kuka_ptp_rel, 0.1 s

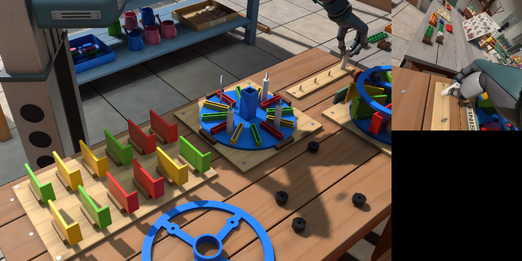R joints -6 75 56 12 0, 799 90 61, 0 0 -100, 99 10 0, 7, tips 15 36 125, 21 60 126, 4 56 125. Torso joints 724. Base. Camera 304 -1024 680, 3 77 -64, 100 -3 0

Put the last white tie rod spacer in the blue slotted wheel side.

PTP_REL {A1 0.00, A2 -1.93, A3 1.53, A4 0.37, A5 0.00}
GRIP(0.0)
